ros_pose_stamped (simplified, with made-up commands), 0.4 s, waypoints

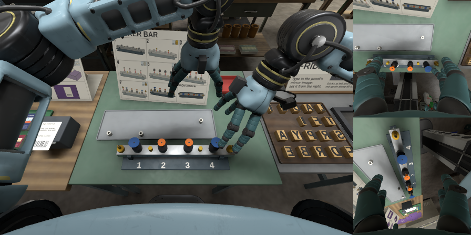R 309 -129 234, -21 34 -92, -96 12 26, 112, tips 19 -66 131, 19 66 131, -19 66 131, -19 -66 131. L 408 -52 264, 0 0 -100, 0 -100 0, 112, tips 19 66 131, 19 -66 131, -19 -66 131, -19 66 131. Base. Head 0 57. Camera 124 -1 560, 54 0 -84, 0 -100 0
right_pose: {position: {x: 0.3087, y: -0.1286, z: 0.2344}, orientation: {x: -0.634, y: 0.746, z: 0.202, w: 0.033}}
right_gripper: {position: 0.1117}
right_thumb: {thumb_x: 0.0186, thumb_y: -0.0659, thumb_z: 0.1311}
right_index: {index_x: 0.0186, index_y: 0.0657, index_z: 0.1312}
right_middle: {middle_x: -0.0186, middle_y: 0.0657, middle_z: 0.1312}
right_ring: {ring_x: -0.0186, ring_y: -0.0658, ring_z: 0.1312}
left_pose: {position: {x: 0.4083, y: -0.0516, z: 0.2644}, orientation: {x: -1.000, y: 0.000, z: 0.001, w: 0.001}}
left_gripper: {position: 0.1117}
left_thumb: {thumb_x: 0.0185, thumb_y: 0.0661, thumb_z: 0.1310}
left_index: {index_x: 0.0186, index_y: -0.0661, index_z: 0.1310}
left_middle: {middle_x: -0.0186, middle_y: -0.0661, middle_z: 0.1310}
left_ring: {ring_x: -0.0186, ring_y: 0.0662, ring_z: 0.1310}
base: {forward: 0.0000, left: 0.0000, turn_left: 0.000}
head: {pan: -0.002, tilt: 1.000}

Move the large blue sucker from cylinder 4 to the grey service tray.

right_pose: {position: {x: 0.3083, y: -0.1085, z: 0.2307}, orientation: {x: -0.701, y: 0.712, z: 0.036, w: 0.004}}
right_thumb: {thumb_x: 0.0186, thumb_y: -0.0658, thumb_z: 0.1312}
right_ring: {ring_x: -0.0186, ring_y: -0.0657, ring_z: 0.1312}
left_pose: {position: {x: 0.4085, y: -0.0518, z: 0.2643}, orientation: {x: -1.000, y: 0.000, z: 0.000, w: 0.001}}
base: {forward: 0.0000, left: -0.0002, turn_left: 0.000}
head: {pan: -0.004, tilt: 1.000}
